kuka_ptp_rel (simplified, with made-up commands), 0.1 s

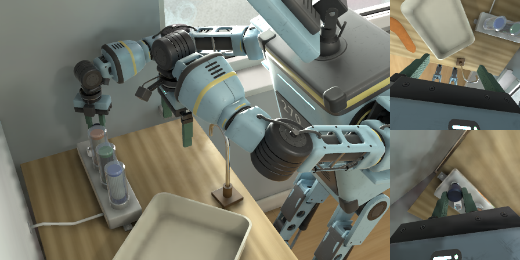R joints 89 50 -75 60 80 -85 132, 569 -476 112, 0 0 -100, -83 56 0, 32. L joints 124 7 -75 75 -77 110 -107, 468 -1 426, 0 0 -100, 0 -100 0, 110. Torso joints 476. Base. Camera 817 894 1201, -31 -71 -63, -91 41 -1

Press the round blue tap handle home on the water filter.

R: PTP_REL {A1 -0.56, A2 -0.27, A3 0.06, A4 -0.49, A5 -0.13, A6 0.58, A7 -0.22}
R: GRIP(21.7)
